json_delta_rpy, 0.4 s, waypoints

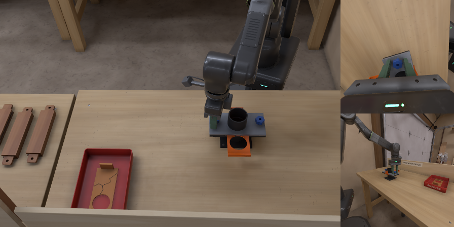R 557 -10 83, -1 0 -100, -98 -17 1, 35. Base. Camera 1215 213 972, -55 -31 -78, -43 90 -6

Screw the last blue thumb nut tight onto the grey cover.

{"arm": {"position": {"x": 0.5, "y": -0.1, "z": 0.7}, "rotation": {"roll": 0.1, "pitch": -0.3, "yaw": 52.5}}, "base": {"forward": -0.1, "left": 0.1, "turn_left": 0.0}}
